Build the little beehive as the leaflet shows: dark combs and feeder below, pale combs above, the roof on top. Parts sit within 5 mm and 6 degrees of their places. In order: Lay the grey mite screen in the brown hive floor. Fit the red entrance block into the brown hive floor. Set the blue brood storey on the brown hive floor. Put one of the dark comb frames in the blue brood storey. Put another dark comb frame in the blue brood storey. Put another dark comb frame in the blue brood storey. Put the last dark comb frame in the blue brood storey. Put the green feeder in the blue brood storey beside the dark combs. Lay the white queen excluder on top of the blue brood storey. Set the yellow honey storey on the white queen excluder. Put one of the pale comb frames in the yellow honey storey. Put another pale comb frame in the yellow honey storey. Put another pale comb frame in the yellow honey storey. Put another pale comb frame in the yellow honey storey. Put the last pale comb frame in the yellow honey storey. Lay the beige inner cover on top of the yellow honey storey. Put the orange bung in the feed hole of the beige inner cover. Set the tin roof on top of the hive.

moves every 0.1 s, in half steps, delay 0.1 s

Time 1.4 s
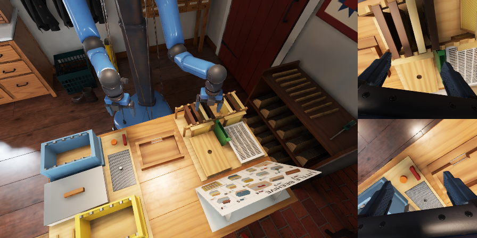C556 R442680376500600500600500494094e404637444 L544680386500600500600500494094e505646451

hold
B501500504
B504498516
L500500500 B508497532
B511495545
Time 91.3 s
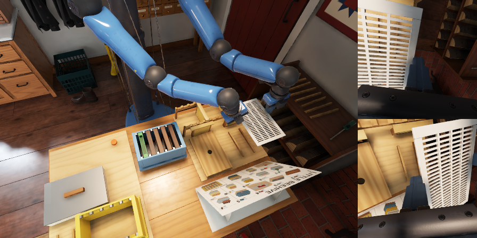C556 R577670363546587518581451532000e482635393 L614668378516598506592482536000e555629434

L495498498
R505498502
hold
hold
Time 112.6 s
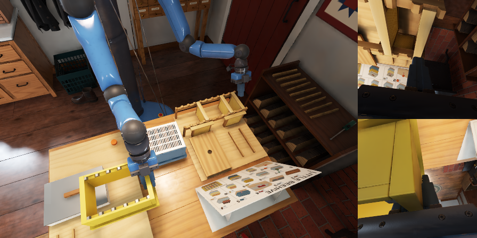C556 R483672294517586452594500534020e437654384 L595689418518587453593500536000e519657488

R544494601499500503500
R545494603
R545494603
R544494601
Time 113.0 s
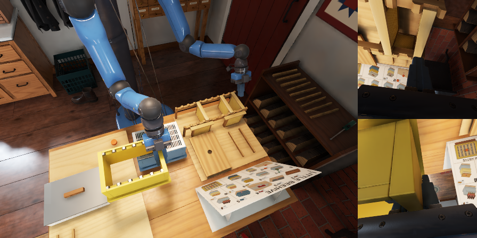C556 R494671316516586452594500533020e439659396 L595689418518587453593500536000e519657488

R544494601
R544494601
R544496599
R544502599
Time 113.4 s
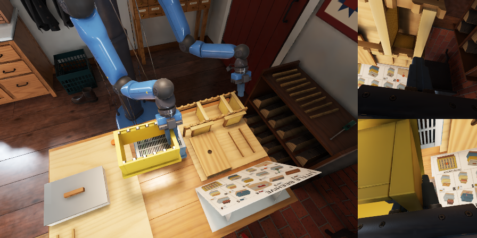C556 R504670338517586452594500533020e440662406 L595689418518587453593500536000e519657488

R536510585499500504500
R523518560
R513520536
hold
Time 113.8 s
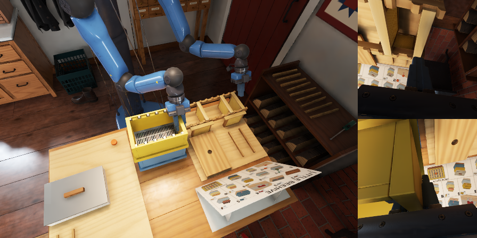C556 R511673354516586452595501533020e441663413 L595689418518587453593500536000e519657488

R499500503
hold
hold
hold
hold
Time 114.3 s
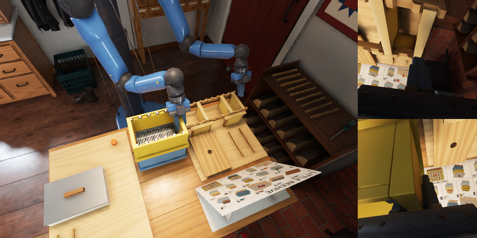C556 R511674354516586452594500533020e440664414 L595689418518587453593500536000e519657488

R499496503
hold
R499494503
hold
R499496503
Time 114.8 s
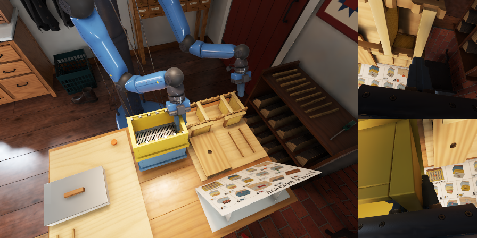C556 R511674355516586452594501533020e440664414 L595689418518587453593500536000e519657488

R498500501
R496512499
R494524500
R494524500
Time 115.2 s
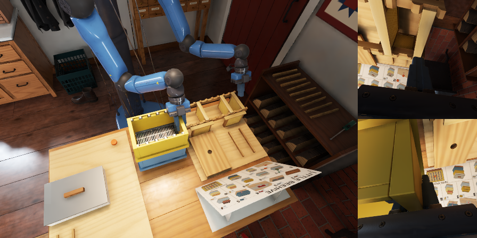C556 R511677354516586452594500533020e440664414 L595689418518587453593500536000e519657488

R496518501
R498508501
hold
hold
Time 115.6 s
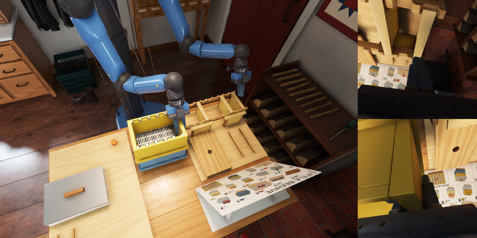C556 R511680354516586452594501533020e438665415 L595689418518586453593500536000e519657488

hold
R498502501500500500518
hold
hold
R500502500
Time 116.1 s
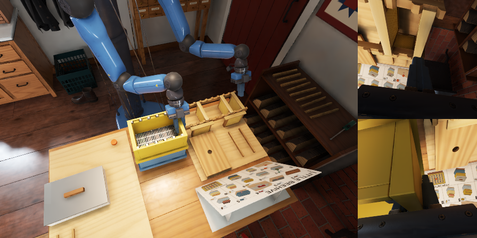C556 R511680354517586452594500533020e437665415 L595689418518586453593500536000e519657488

hold
hold
R500486500 L500506500500500500536
R500464500 L501518502
